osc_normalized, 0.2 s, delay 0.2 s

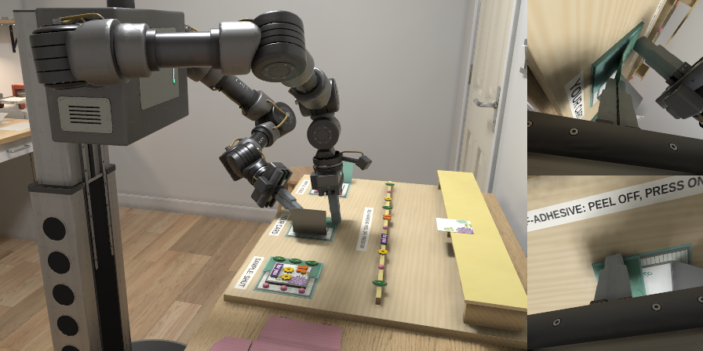R 547 26 35, 17 -1 -98, -4 -100 0, 0. L 450 31 45, 74 -53 -41, 47 -2 88, 1. Base. Camera 603 -1050 474, -20 93 -30, 98 21 0

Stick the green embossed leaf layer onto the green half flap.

[0.003, 0.005, -0.004, 0.000, 0.000, 0.000, 1.00, 0.000, 0.000, 0.000, 0.000, 0.000, 0.000, 0.75, 0.000, 0.000, 0.000]
